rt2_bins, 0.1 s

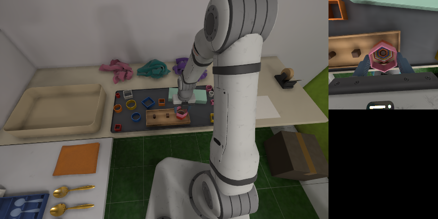R 455 145 878, 1 0 -100, 26 -97 0, 60. Camera -7 162 1559, 55 10 -83, 18 -98 0

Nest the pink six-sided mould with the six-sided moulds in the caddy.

0 129 128 126 128 128 128 140
